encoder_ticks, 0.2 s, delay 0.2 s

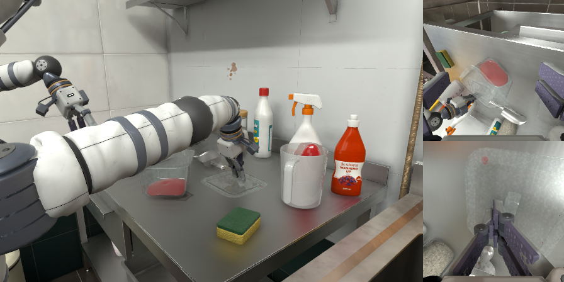R joints 117 13 63 37 -71 -61 -54, 667 -194 31, 38 2 -93, -90 25 -36, 0. L joints 129 58 88 109 -57 -71 33, 397 129 167, 8 -56 -82, 34 79 -51, 120. Torso joints 403. Camera -94 -567 373, 82 51 -27, 52 -85 -2
3377,2199,2760,2463,1237,1349,1430,0,3512,2705,3051,3293,1397,1243,2428,120,403

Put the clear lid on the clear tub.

3378,2196,2770,2440,1277,1204,1396,0,3511,2704,3050,3292,1397,1243,2428,120,404
